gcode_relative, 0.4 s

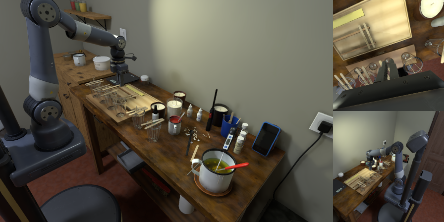R 457 38 170, 1 1 -100, -5 -100 -1, 9. Base. Camera -57 -816 618, 61 58 -54, 71 -70 4

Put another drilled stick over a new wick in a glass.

G91 G1 X-5.6 Y-2.2 Z-3.3 A0.0 B0.0 C0.0 S6.1
